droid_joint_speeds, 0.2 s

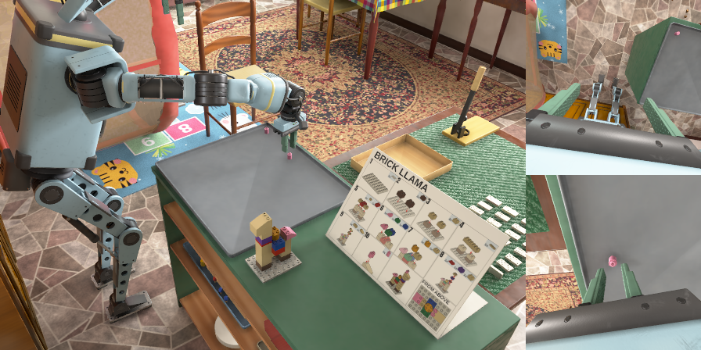R joints -63 140 58 51 112 -69 88, 618 -442 54, -1 0 -100, -99 -16 1, 28. L joints 133 10 -68 85 108 -115 82, 431 16 417, 0 0 -100, 0 -100 0, 110. Torso joints 432. Base. Camera -220 -1573 1036, 43 66 -62, 84 -54 0

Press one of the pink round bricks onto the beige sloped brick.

[-0.01, 0.00, 0.01, -0.02, 0.02, 0.00, -0.02, 0.74, 0.00, 0.00, 0.00, 0.00, 0.00, 0.00, 0.00, 0.00, 0.000, 0.000, 0.000, 0.00]
